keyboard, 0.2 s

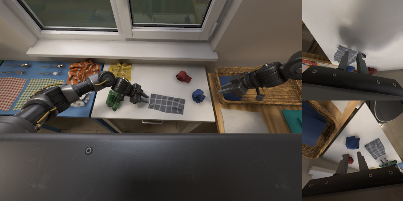R 378 559 333, -33 91 24, -60 0 -80, 28. L -30 703 349, 63 77 1, -1 0 100, 25. Base. Head 0 64. Camera 1538, 0 90 43, 100 0 0

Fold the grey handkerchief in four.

R> a1 s1 L> d1 r4 k1 q6 j2
